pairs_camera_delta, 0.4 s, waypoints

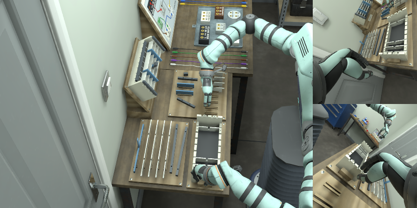R 227 -7 1834, 3 79 62, -14 61 -78, 14, tips 13 26 105, 18 53 105, 3 52 106. L 167 278 1499, 6 64 77, 67 54 -51, 18, tips 13 -24 105, 18 -54 105, 4 -55 105. Base. Camera 1523, -6 -64 -76

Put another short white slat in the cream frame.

R: position x=+21 y=-104 z=+96 rotation rx=+0.5 ry=+0.1 rz=+0.0 thumb thumb_x=+0 thumb_y=+0 thumb_z=+0 index index_x=+0 index_y=+0 index_z=+0 middle middle_x=+0 middle_y=+0 middle_z=+0 | L: position x=+0 y=+0 z=+0 grip=+1 thumb thumb_x=+0 thumb_y=+0 thumb_z=+0 index index_x=+0 index_y=+0 index_z=+0 middle middle_x=+0 middle_y=+0 middle_z=+0 | base forward=+0 left=+0 turn_left=+0.0
